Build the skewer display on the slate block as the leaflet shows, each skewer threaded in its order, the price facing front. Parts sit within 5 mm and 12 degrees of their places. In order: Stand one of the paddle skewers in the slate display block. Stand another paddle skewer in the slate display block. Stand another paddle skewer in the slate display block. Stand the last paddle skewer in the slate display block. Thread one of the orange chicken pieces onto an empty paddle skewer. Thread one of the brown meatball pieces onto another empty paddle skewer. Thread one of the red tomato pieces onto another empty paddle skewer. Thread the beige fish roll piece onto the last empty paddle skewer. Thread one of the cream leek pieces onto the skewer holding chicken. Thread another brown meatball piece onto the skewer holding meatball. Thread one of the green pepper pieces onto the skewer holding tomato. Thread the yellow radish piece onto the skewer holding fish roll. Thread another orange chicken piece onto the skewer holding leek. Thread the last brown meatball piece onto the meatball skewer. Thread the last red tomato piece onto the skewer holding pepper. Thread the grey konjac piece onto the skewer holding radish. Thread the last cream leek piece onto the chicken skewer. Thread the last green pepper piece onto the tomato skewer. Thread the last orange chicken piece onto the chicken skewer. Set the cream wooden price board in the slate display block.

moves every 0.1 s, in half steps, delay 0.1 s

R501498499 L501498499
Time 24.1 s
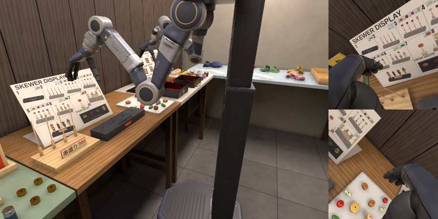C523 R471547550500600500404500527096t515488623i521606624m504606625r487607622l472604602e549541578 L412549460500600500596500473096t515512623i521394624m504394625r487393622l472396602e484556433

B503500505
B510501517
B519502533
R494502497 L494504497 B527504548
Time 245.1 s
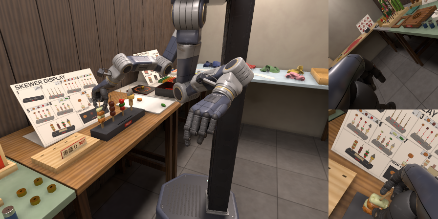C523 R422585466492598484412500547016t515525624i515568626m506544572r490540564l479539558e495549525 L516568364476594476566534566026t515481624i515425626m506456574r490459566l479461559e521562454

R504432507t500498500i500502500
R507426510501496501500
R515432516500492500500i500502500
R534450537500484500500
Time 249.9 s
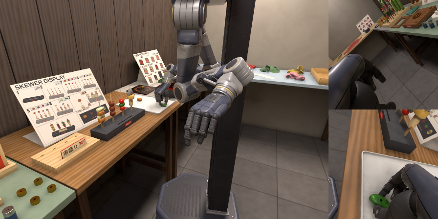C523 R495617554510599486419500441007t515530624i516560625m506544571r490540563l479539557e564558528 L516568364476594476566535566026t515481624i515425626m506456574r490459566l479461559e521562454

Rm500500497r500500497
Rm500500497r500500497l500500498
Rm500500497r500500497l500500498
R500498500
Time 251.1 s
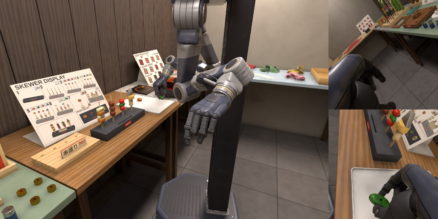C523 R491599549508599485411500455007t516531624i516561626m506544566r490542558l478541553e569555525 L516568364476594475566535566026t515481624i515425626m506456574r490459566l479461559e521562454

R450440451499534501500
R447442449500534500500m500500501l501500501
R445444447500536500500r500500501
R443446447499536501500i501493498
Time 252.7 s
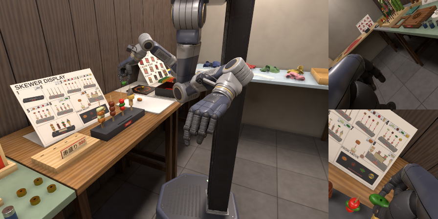C523 R443567509492599485411500546007t516530625i516560626m507545563r490543556l478542551e520562546 L516568364476594476566534566026t515481624i515425626m506456574r490459566l479461559e521562454

Rt500506499i500495499m500500502r500499501l501499501
Rr500499502l501499502
Rm500499503r500499503
R500500497i501493498l500499502
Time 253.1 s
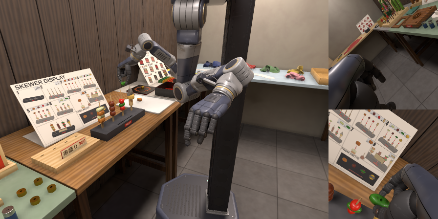C523 R444567508492598485411500546008t515531625i515561626m507545564r490542557l479541552e521562546 L516568364476594476566534566026t515481624i515425626m506456574r490459566l479461559e521562454

R499500493
R494502486
R492504480499498501500
R489504477497496503500
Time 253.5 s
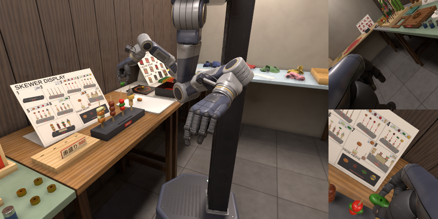C523 R443567507492598485411500546007t515530625i515561626m507544566r490542559l478540554e519562545 L516568364476594476566534566026t515481624i515425626m506456574r490459566l479461559e521562454

R490504479500496503500
R493502484500496503500
R496502490
R500504497
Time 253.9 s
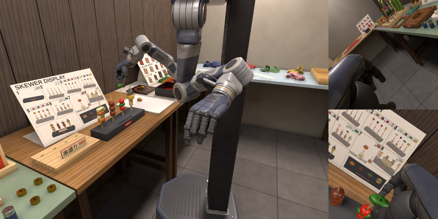C523 R440568502490598484410498543007t515530625i515561626m507544566r490542559l478540554e517561545 L516568364476594476566534566026t515481624i515425626m506456574r490459566l479461559e521562454

R503506500
R503508500
R501510501
R501512501
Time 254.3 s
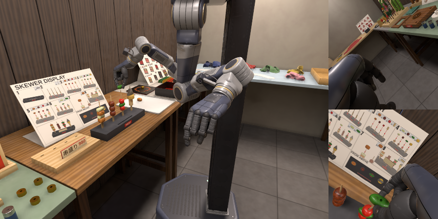C523 R440570501490598483410498543007t515530625i515561626m507544566r490542559l478540554e518561545 L516568364476594476566534566026t515481624i515425626m506456574r490459566l479461559e521562454

R503514500
R503516500
R504518501
R503526503
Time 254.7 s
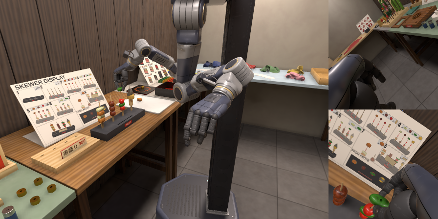C523 R440573502490598483410498543007t515530625i515561626m507544566r490542559l478540554e521562545 L516568364476594476566534566026t515481624i515425626m506456574r490459566l479461559e521562454

R501536501
R501542501
R503540500
R503524500
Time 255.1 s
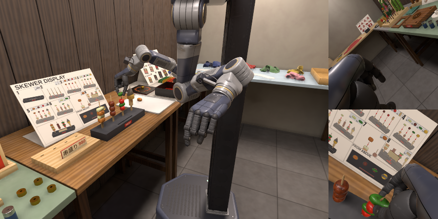C523 R440581502490598483410498543007t515530625i515561626m507544566r490542559l478540554e526563545 L516568364476594476566534566026t515481624i515425626m506456574r490459566l479461559e521562454

R501508501t501505499i501495499m500500501
Rt500502500i500498500m500500501
Rt500499500i500501500m500500499
Rt500498500i500502500m500500499
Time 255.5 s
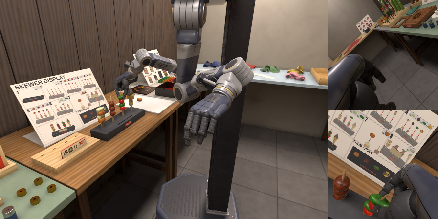C523 R440584502490598483410498543008t515530625i515562626m507544567r490542559l478540554e526563545 L516568364476594476566534566026t515481624i515425626m506456574r490459566l479461559e521562454

Rt500497500i500503500
Rt500496500i499504500
Rt500495499i499507499m500499503r500500502l500500502
Rm500498504
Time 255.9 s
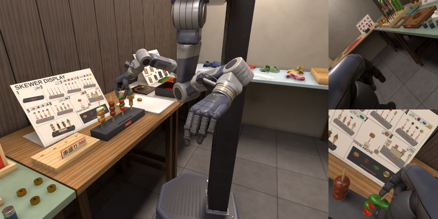C523 R440584502490598483410498543014t515526625i515565626m507544566r490542559l478540554e526563545 L516568364476594476566534566026t515481624i515425626m506456574r490459566l479461559e521562454

Rm500498504
Ri500501500m500500502r500500502l500500502
Rt500501500m500500502
Rm500500502r500500502
Rr500500502l500500502
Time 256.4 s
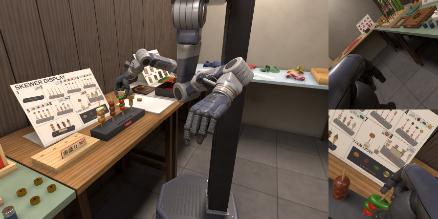C523 R440584502490598483410498543017t515524624i515570625m507541572r490542563l478540558e526563545 L516568364476594476566534566026t515481624i515425626m506456574r490459566l479461559e521562454

Rm499501502
Rr500500502l501500501
R503498500r500499501l501499501
R504488501m500501501r500499501
R504474504m500501501r500499501
R503454506m500501501
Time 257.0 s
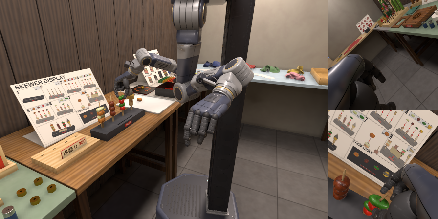C523 R440582502490598483410498543017t515524624i515570625m506543573r490541565l479539559e526563545 L516568364476594476566534566026t515481624i515425626m506456574r490459566l479461559e521562454

R503438506t500495500i500504500m500501501
R504436507500496500500
R504442513500490500500
R507456530500480500500
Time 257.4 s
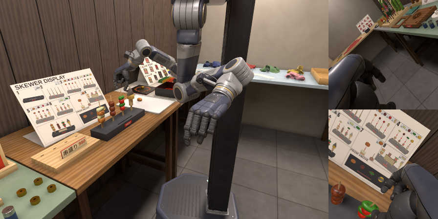C523 R440570503490598483409498541024t515520624i515574625m506544574r490540566l479539559e519562545 L516568364476594476566534566026t515481624i515425626m506456574r490459566l479461559e521562454

R508472548501470499500
R509490561500466500500
R511504571500464500500
R513516577500464500500
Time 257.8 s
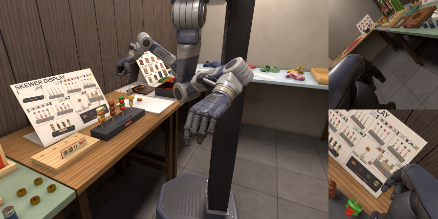C523 R442565514495598482402499520025t515519624i515574625m506544574r490540566l479539559e527563547 L516568364476594476566534566026t515481624i515425626m506456574r490459566l479461559e521562454

R513522579500464500500
R512528581503466500500
R512532584503466500500
R512534586500464500500
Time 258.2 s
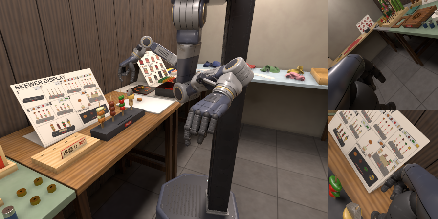C523 R444570531500598482400499493025t515519624i515574625m506544574r490540566l479539559e534564545 L516568364476594476566534566026t515481624i515425626m506456574r490459566l479461559e521562454

R512536586500464500500
R512538586503464500500
R512540586503464500500
R513540585500464500500
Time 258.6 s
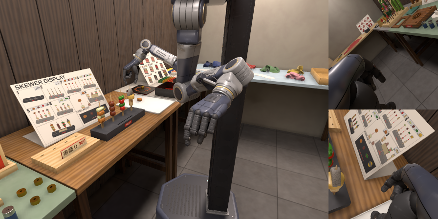C523 R447579550505598483406499467025t515519624i515574625m506544574r490540566l479539559e531563548 L516568364476594476566534566026t515481624i515425626m506456574r490459566l479461559e521562454

R513542582500464500500e474492545
R511542579503464500500
R512544578503464500500
R512548569503464500500
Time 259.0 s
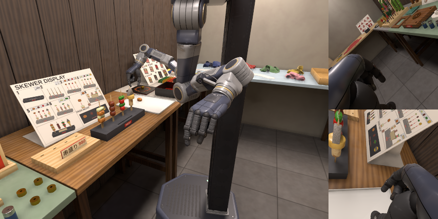C523 R450588568510598485418499443025t515519624i515574625m506544574r490540566l479539559e525561558 L516568365476594476566534566026t515481624i515425626m506456574r490459566l479461559e521562454

R509552561503466500500
R505556545500470500500
R505556531500476500500
R506546514503486500500
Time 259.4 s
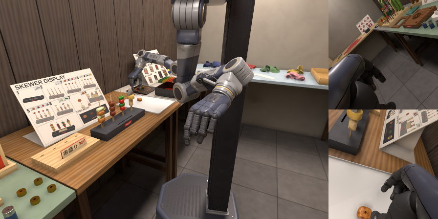C523 R451599580513598487433499426025t515519624i515574625m506544574r490540566l479539559e521558565 L516568365476594475566534566026t515481624i515425626m506456574r490459566l479461559e521562454

R503532503
R501516499
hold
hold
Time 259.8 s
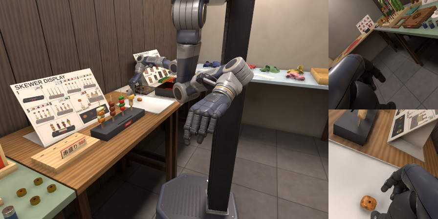C523 R451606582514598489437500422025t515519624i515574625m506544574r490540566l479539559e520557567 L516568365476594475566535566026t515481624i515425626m506456574r490459566l479461559e521562454

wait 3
R501498499
hold
hold
R504504496
R509512492
R511522492500498500500
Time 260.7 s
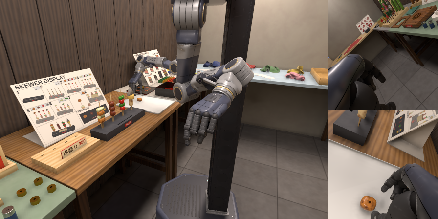C523 R452607581514598489437500422025t515519624i515574625m506544574r490540566l479539559e520558566 L516568365476594475566535566026t515481624i515425626m506456574r490459566l479461559e521562454

R511528492
R509528492
R506526494t500505500i500495500
R503522497t500512500i500488500
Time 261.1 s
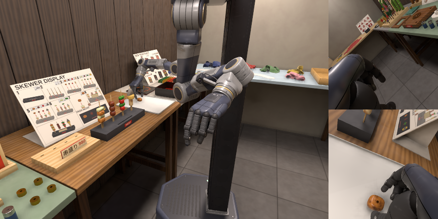C523 R454612580514598489438500422025t515519624i515574625m506544574r490540566l479539559e521558565 L516568365476594475566534566026t515481624i515425626m506456574r490459566l479461559e521562454

R501516499t500512500i501488500
R501508501t500505500i500497500
Rt500503499i500495498m500500499r500500499
Rt500507498i501491497m500500497r500500497l500500497
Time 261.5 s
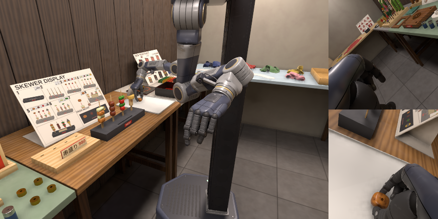C523 R454616580514598489438500422013t515528625i515567626m506544574r490540566l479539559e521558565 L516568365476594475566534566026t515481624i515425626m506456574r490459566l479461559e521562454

Rt501509497i502488496l501500497
Rt501510497i502490497m500500497r500500497
R501498499t501512497i501489497m500500497r500500497l501501498
Ri501490498m500500497l500500498
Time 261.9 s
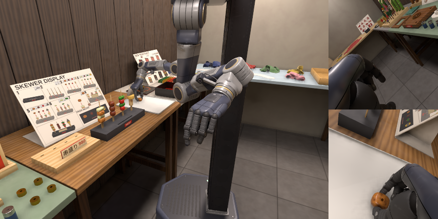C523 R454616580514598489438500422012t515527624i516565625m506544571r490540563l479539557e521558565 L516568365476594475566534566026t515481624i515425626m506456574r490459566l479461559e521562454

Rm500500497r500500497l500500498
Rm500500497r500500497l500500498
hold
Ri502488497m500500497r500501498l500501498
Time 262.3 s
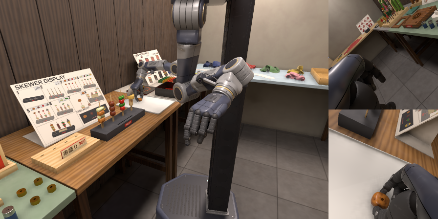C523 R454616580514598489438500422012t515528624i515565625m506544567r491540559l479540554e521558564 L516568365476594475566534566026t515481624i515425626m506456574r490459566l479461559e521562454

hold
R501496499
R501486499m500501498r499501499l500501499
R501472499
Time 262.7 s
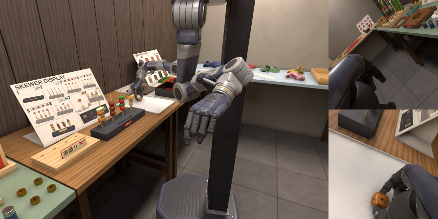C523 R454615580514598489438500422012t515528624i516565626m506544564r490541557l479541552e521558564 L516568365476594475566534566026t515481624i515425626m506456574r490459566l479461559e521562454

R500454494499504501500
R499440484499512501500r500501499
R490432462500522500500
R482430439500530500500
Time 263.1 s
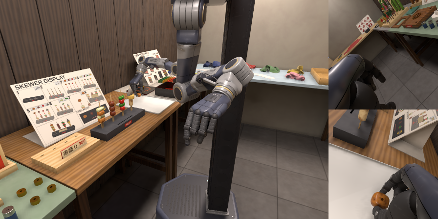C523 R452603576512599488431500428012t515528624i516565626m506545563r490542556l478541551e524560561 L516568365476594475566535566026t515481624i515425626m506456574r490459566l479461559e521562454

R477438422500534500500
R473448412499536499500
R473452406499534499500
R473454406500534500500
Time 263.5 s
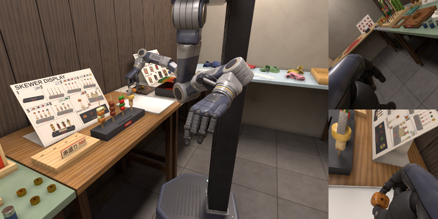C523 R447592560510598486416500445012t515528624i516565626m506545563r490542556l478541551e527562553 L516568364476594475566534566026t515481624i515425626m506456574r490459566l479461559e521562454

R470456406500534500500
R471458405499534501500
R471458405499534501500
R471458405499534501500
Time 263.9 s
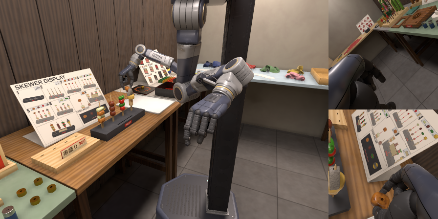C523 R439582537505599484404500471012t515528624i516565626m506545563r490542556l478541551e530563548 L516568364476594475566534566026t515481624i515425626m506456574r490459566l479461559e521562454

R471458405500532500500
R471460405500534500500
R473464404499534501500
R474466402499534501500
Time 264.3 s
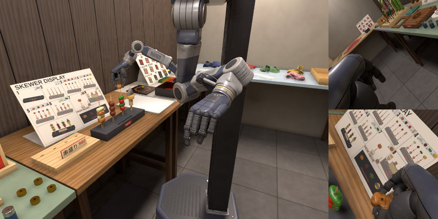C523 R433574518501599483400500493012t515528624i516565626m506545563r490542556l478541551e524563548 L516568364476594475566534566026t515481624i515425626m506456574r490459566l479461559e521562454

R478470401500536500500e425478492
R481474398499536501500e418472479
R483480397499536501500
R487486395497536500500
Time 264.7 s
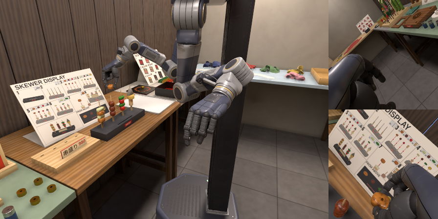C523 R427568493496599484403500522012t515528624i516565626m506545563r490542556l478541551e504556543 L516568364476594476566534566026t515481624i515425626m506456574r490459566l479461559e521562454

R493488401497534500500
R495492412500532500500
R496494436500524500500
R498496460499514501500t502511498i501489497r500501499
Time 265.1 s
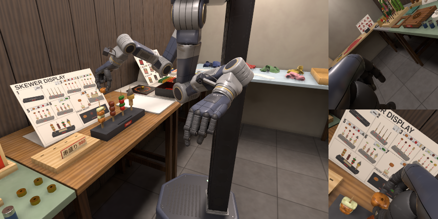C523 R425566475493599485409500542012t515528624i516565626m506545563r490542556l478541551e494550533 L516568364476594476566534566026t515481624i515425626m506456574r490459566l479461559e521562454

R500498486
R501498499
hold
hold
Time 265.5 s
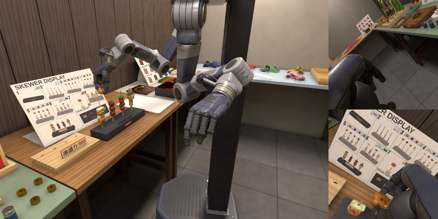C523 R424566472492598485411500546012t516528625i515565625m506545563r490543556l478541551e492548528 L516568364476594476566534566026t515481624i515425626m506456574r490459566l479461559e521562454

hold
hold
R503500503
R504500504
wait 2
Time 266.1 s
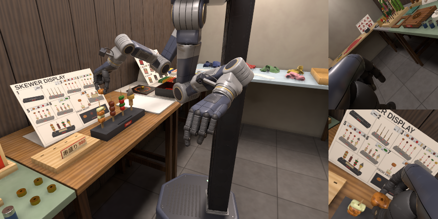C523 R424566472492598485411500546012t516528625i515565625m506545563r490543556l478541551e492548528 L516568364476594476566534566026t515481624i515425626m506456574r490459566l479461559e521562454

hold
R501500499
R499500493501500499500
R496502487500498497500
R495502483500496497500t500511497
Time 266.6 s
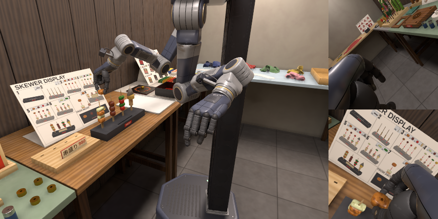C523 R424566471492599485411500546012t516528625i515565625m506545563r490543556l478541551e491547527 L516568364476594476566534566026t515481624i515425626m506456574r490459566l479461559e521562454

R493502482501494499500
R493504482501494499500
R494502486
R497500491
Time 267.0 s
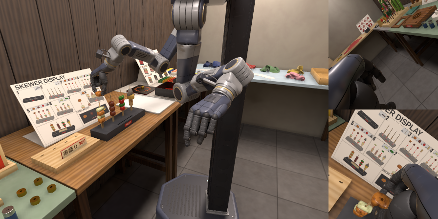C523 R422568467495599486410501543012t516528624i515565625m506545563r490543556l478541551e490545525 L516568364476594476566534566026t515481624i515425626m506456574r490459566l479461559e521562454

R500504497
R501506501
R503508503
R503510503
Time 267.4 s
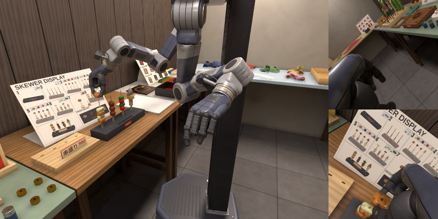C523 R422569466495599486409501542012t516528624i515565625m506545563r490543556l478541551e490545524 L516568364476594476566534566026t515481624i515425626m506456574r490459566l479461559e521562454

R503512503
R501514501
R503514500
R503516500
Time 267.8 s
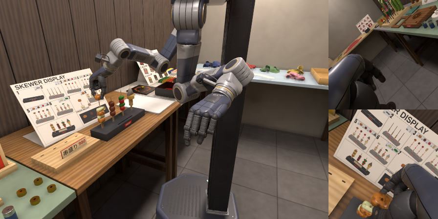C523 R422572466495599486409501542012t516528624i515565625m506545563r490543556l478541551e491546525 L516568364476594476566534566026t515481624i515425626m506456574r490459566l479461559e521562454

R501522501
R503528503
R503530503
R501528501
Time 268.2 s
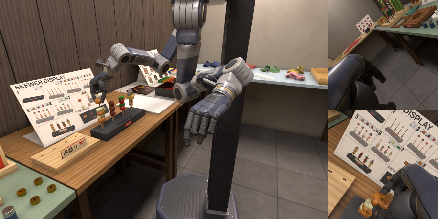C523 R422577466495599486409501542012t516528624i515565625m506545563r490543556l478541551e492547525 L516568364476594476566534566026t515481624i515425626m506456574r490459566l479461559e521562454

R501516501
R504506501t500508498i501492498
Rt500503499i500497499
R501498501t500499500i500501500
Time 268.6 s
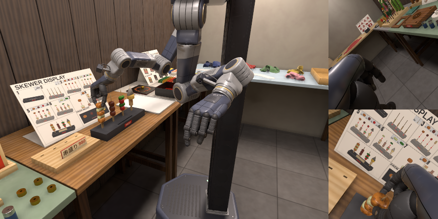C523 R422581466495599486409501542013t516528624i515565625m506545563r490543556l478541551e493548525 L516568364476594476566534566026t515481624i515425626m506456574r490459566l479461559e521562454

Rt500498500i500502500
Rt500497500i500503500
Rt500496500i500504500
Rt500495500i500506500m500499505r500498504l500499502
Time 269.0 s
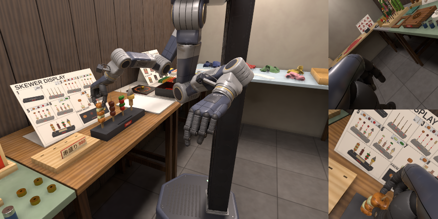C523 R422581466495599486409501542017t515525624i515568626m506545563r490543556l478541551e493548525 L516568364476594476566534566026t515481624i515425626m506456574r490459566l479461559e521562454

Ri500504500m500499506l500498505
Rm500500506r500498507l500499504
Rm500500506
Rm500500505r500500504l501500502
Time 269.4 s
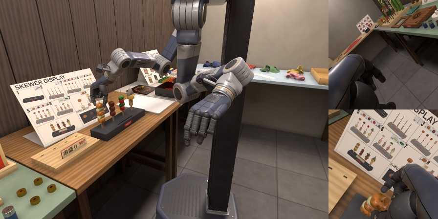C523 R422581466495599486409501542023t515521624i515573626m506544569r490541560l478540555e493548525 L516568364476594476566534566026t515481624i515425626m506456574r490459566l479461559e521562454

Rm500499503r500500502
Rm500500502r500500502l500500502
Rr500500502l500500502
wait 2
R503488503l500499501
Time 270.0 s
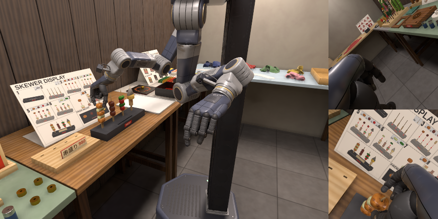C523 R422581466495599486409501542023t515520624i515573626m507544574r490540566l478540559e493548525 L516568364476594476566534566026t515481624i515425626m506456574r490459566l479461559e521562454

R504476504
R504458507
R504442507e482486501
R504432504
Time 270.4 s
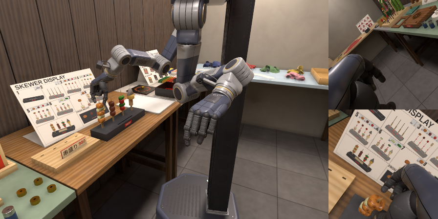C523 R422574467494599485409501542023t515520624i515573626m507544574r490540566l478539560e491546526 L516568364476594476566534566026t515481624i515425626m506456574r490459566l479461559e521562454

R503432503l501500500
R503446503
R504466501
R503484500
